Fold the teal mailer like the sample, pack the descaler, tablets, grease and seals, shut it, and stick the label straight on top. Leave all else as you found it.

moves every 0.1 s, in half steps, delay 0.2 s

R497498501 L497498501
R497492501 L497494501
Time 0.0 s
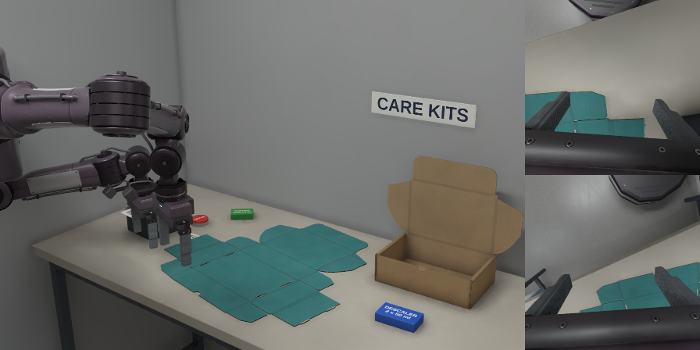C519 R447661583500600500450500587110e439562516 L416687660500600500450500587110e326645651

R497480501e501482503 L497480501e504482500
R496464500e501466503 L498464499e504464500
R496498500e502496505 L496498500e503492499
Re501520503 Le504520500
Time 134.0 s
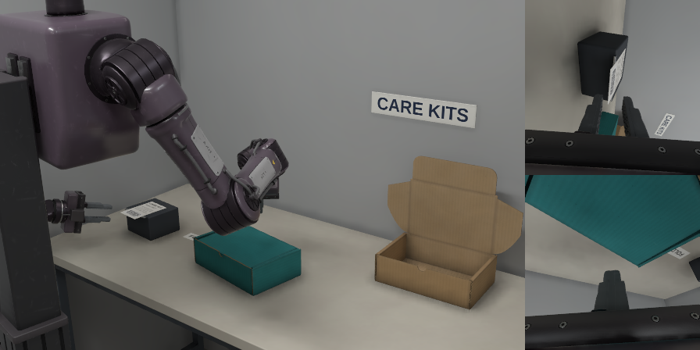C519 R491670664501583556400500503000e481620548 L384684701584525548519403518026e310598628

L559516534
L541510522
L518502508
L503500499
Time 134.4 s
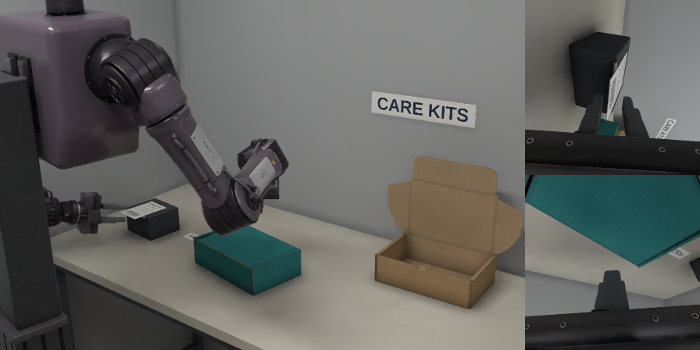C519 R491670664501583556400500503000e481620548 L395688707584524549518403518026e315604631

hold
L499498497500500500474
hold
hold
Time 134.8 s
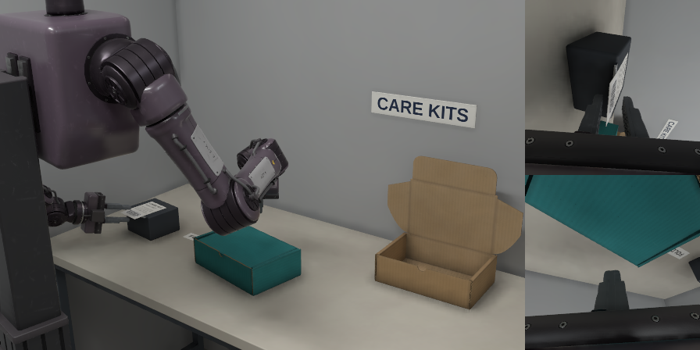C519 R491670664501583556400500503000e481620548 L396688708584525549518403518026e316606633

R499498497
hold
hold
hold
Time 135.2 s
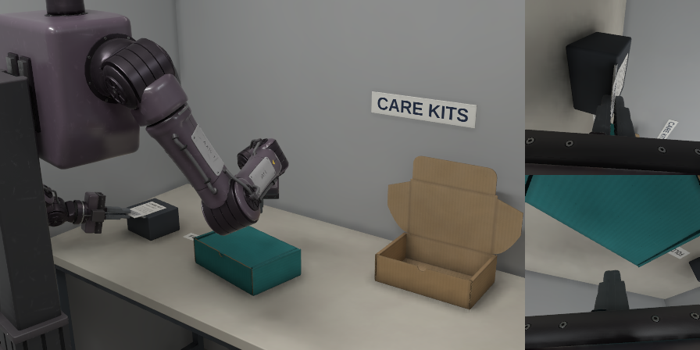C519 R491670664501583556400500503000e481620548 L396688709584524549518403518002e316606633

hold
hold
hold
R499460497 L499460495
R499428497 L502416492499500502500
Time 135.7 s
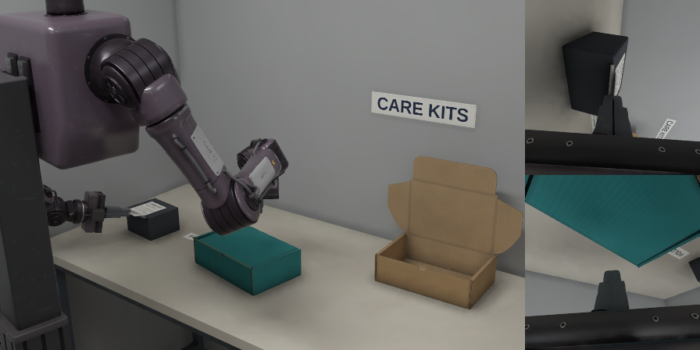C519 R491670664501583556400500503000e481620548 L396687709584523549517403517000e317606633

R499444497 L521406475501502498500
L545422459502502497500
R502496497 L567448449505502496500
L582476439
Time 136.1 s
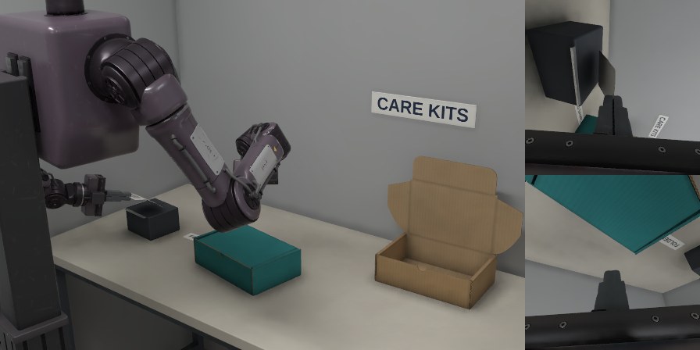C519 R491660664502583556400500503000e481620549 L399672705584524548517403517000e310598630

L586490437502502497500
L584496436503502495500
L582500435505502496500
L582500435504502498500
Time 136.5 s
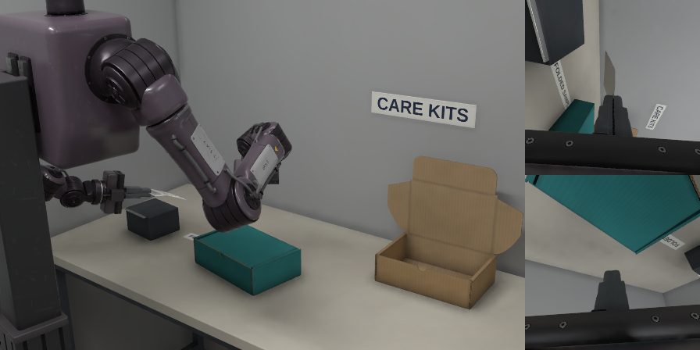C519 R491660664501583556400500503000e481619550 L417667693586520547515402515000e311599625

L583498433502502497500
L582498435502502497500
L584500436504502498500e548540473
L584500436504502498500e552540470
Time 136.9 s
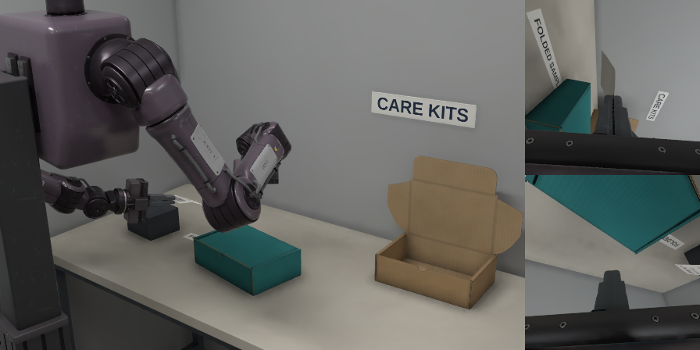C519 R491660664501583556400500503000e481619550 L436667678587517547512402512000e319608621

L582498435502502497500
R498498499 L582498435502502497500
L582500435504502498500
L580504438504502498500
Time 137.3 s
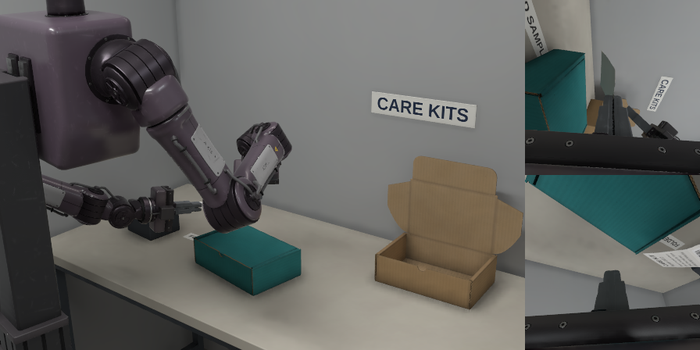C519 R491660664501583556400500503000e481620550 L455667664588514546510401510000e330616614

L574514441502504497500
L564522450502504497500
L537516468
hold
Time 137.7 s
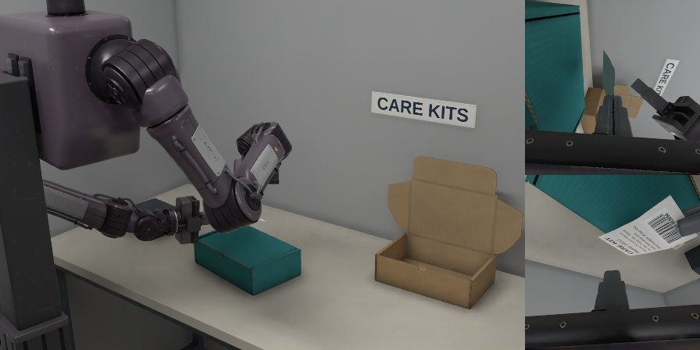C519 R491660664501583556400500503000e481620550 L473669651589510545508401507000e343623610

hold
hold
L497500501
hold
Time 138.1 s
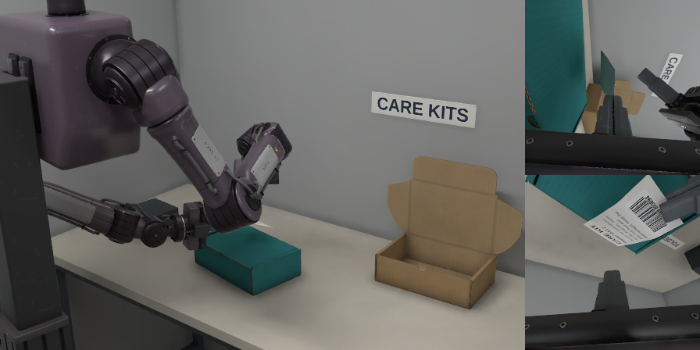C519 R491660664501583556400500503000e481620550 L476671649589510544508401507000e348624609

hold
R499498502
hold
hold
